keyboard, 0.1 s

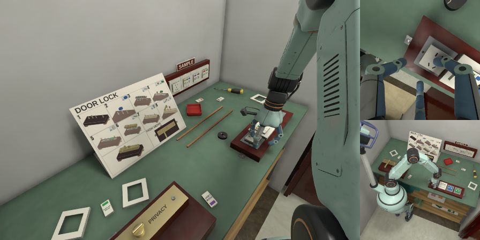R 295 480 477, -10 99 -8, 71 13 69, 65, tips 0 -40 147, 36 19 146, -35 21 147. Base. Camera 547, -4 60 80, 100 6 0

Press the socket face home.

> f3 x1
